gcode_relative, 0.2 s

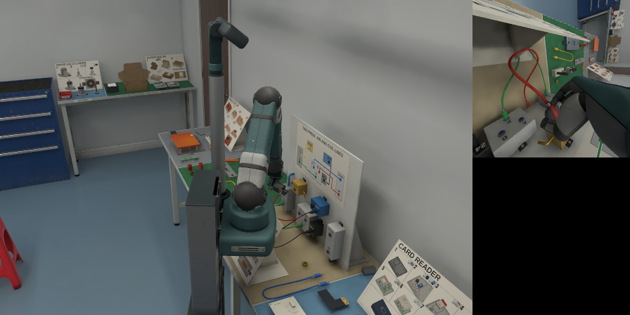R 216 444 1083, 62 12 -77, -56 76 -33, 2, tips 19 35 106, 18 58 107, 7 46 62. Base. Camera 61 -1189 2063, -4 90 -44, 100 4 0

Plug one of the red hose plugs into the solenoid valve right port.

G91 G1 X8.6 Y7.5 Z-28.7 A-1.5 B1.6 C-2.2 S0.0
M100 (thumb) -1.0 -2.2 1.1
M100 (index) -0.3 2.0 2.0
